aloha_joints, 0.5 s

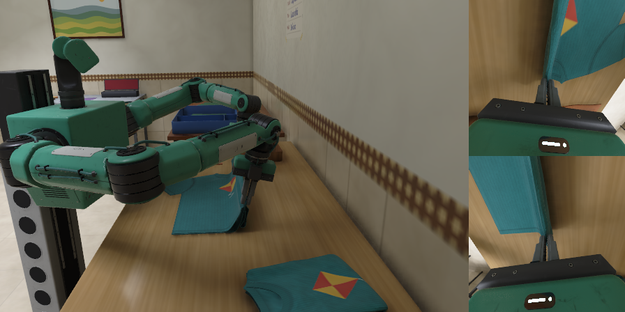R joints 95 23 -88 79 103 -104 -45, 621 -99 94, -23 -5 -97, 95 23 -23, 5. L joints 115 57 -112 104 114 -93 -33, 520 323 94, -23 -6 -97, -94 -23 24, 3. Torso joints 473. Base. Camera 765 -989 497, -18 94 -29, 98 19 -2
[2.004, 0.999, -1.962, 1.821, 1.988, -1.619, -0.571, 0.03, 1.656, 0.398, -1.529, 1.384, 1.800, -1.821, -0.788, 0.04, 0.473, 0.000, 0.000, 0.000]

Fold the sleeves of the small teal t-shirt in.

[1.913, 0.932, -1.966, 1.666, 2.008, -1.623, -0.664, 0.01, 1.611, 0.306, -1.552, 1.185, 1.780, -1.845, -0.893, 0.06, 0.473, 0.000, 0.000, 0.000]
